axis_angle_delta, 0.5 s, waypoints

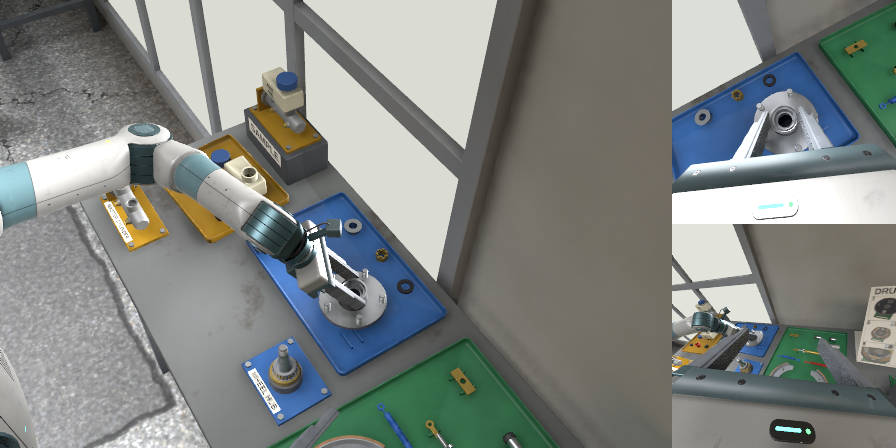R 486 -371 351, 79 44 -43, 30 -89 -35, 128. L 705 11 66, 54 -19 -82, -34 -94 0, 53. Camera 301 -598 1130, 33 55 -77, 87 -50 1

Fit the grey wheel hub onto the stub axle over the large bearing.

right position: -0.1 0.0 0.0; rotation: 0.22 -0.48 -0.85 0.1
left position: -4.7 -1.8 7.1; rotation: -0.01 -0.02 -1.00 4.5; gripper: 4.3
